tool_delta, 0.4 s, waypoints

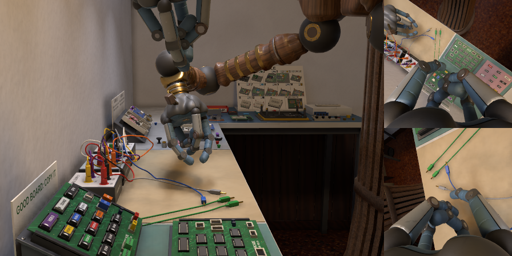R 11 293 1156, 26 87 -42, -46 49 74, 0, tips 0 21 147, 20 0 179, 0 -25 105, -20 0 179. L -13 19 810, 21 93 31, 97 -15 -20, 0, tips 0 -20 149, 20 0 179, 0 25 106, -20 0 179. Base. Camera 383, 0 18 98, 100 0 0

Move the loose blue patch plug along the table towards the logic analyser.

R515480550518516524500t500505497i501500500m500499507r500500500 L500500500t500494492i500500500m500501507r500500499 B500500500
